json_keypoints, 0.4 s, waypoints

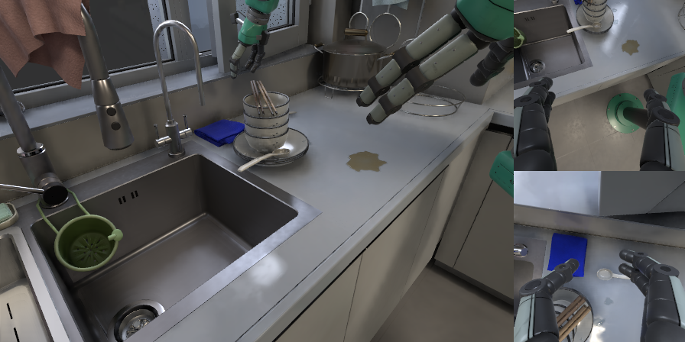R 756 -542 997, 31 -27 -91, -57 -82 5, 58, tips 0 -39 145, 12 37 147, -12 37 147. L 512 40 1116, 16 -55 -82, -92 -37 7, 126, tips 0 75 145, 12 -74 147, -12 -74 147. Camera 692 375 1225, 3 -85 -53, -100 -2 -3
{"right": {"points": [719.6, -510.5, 1106.8, 778.6, -510.2, 995.3, 734.0, -574.5, 999.0], "thumb": [0.0, -38.9, 145.5], "index": [11.5, 36.5, 146.6], "middle": [-11.5, 36.5, 146.6]}, "left": {"points": [492.9, 106.2, 1214.6, 444.4, 12.9, 1121.4, 579.5, 67.6, 1110.9], "thumb": [0.0, 75.2, 145.4], "index": [11.5, -74.1, 146.5], "middle": [-11.5, -74.1, 146.5]}}

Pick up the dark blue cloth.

{"right": {"points": [807.6, -461.1, 1029.8, 864.4, -474.6, 916.6, 798.8, -528.6, 922.2], "thumb": [0.0, -41.7, 145.7], "index": [11.5, 40.9, 146.8], "middle": [-11.5, 40.9, 146.8]}, "left": {"points": [493.1, 106.3, 1214.5, 444.4, 13.0, 1121.5, 579.5, 67.6, 1110.8]}}
